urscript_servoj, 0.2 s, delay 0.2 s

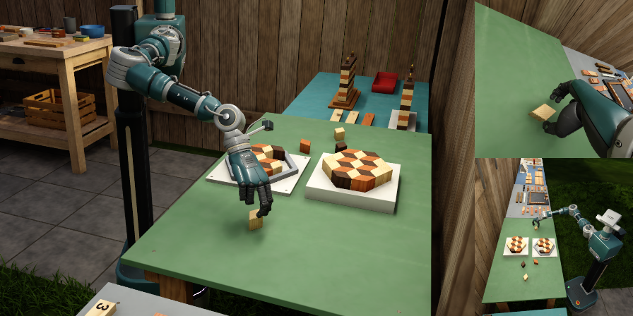R joints 72 102 -90 80 66 -46 54, 354 -728 59, 0 0 -100, 49 -87 0, 49, tips 15 15 124, 24 78 125, 6 79 125, -10 40 66, -21 39 60. Torso joints 681. Base. Camera 298 -1746 650, 1 91 -41, 100 0 1
servoj([1.2484, 1.7763, -1.5656, 1.3979, 1.1522, -0.8101, 0.9476])
rq_move(124)
set_thumb([0.015, 0.015, 0.124])
set_index([0.024, 0.078, 0.125])
set_middle([0.006, 0.079, 0.125])
set_ring([-0.010, 0.040, 0.066])
set_little([-0.021, 0.039, 0.060])
set_torso([0.681])
set_base([0.000, 0.000, 0.0000])

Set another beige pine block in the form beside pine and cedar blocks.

servoj([1.2339, 1.7613, -1.5874, 1.3861, 1.1421, -0.7882, 0.9859])
rq_move(161)
set_thumb([0.015, 0.021, 0.124])
set_index([0.024, 0.073, 0.125])
set_middle([0.006, 0.073, 0.125])
set_little([-0.022, 0.039, 0.059])
